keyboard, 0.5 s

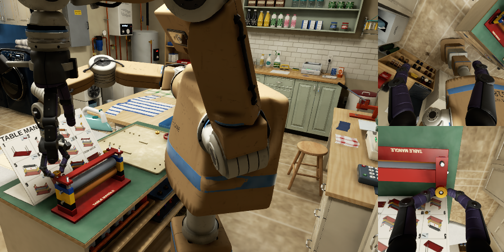R -457 543 845, 0 100 1, -47 1 -88, 20, tips 0 -18 146, 0 19 146. L -216 205 439, 0 100 0, -20 0 98, 126, tips 0 75 146, 0 -74 147. Base. Camera 725, 2 38 93, 100 -4 0

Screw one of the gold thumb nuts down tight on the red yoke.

R> a1 w1 e54 x15
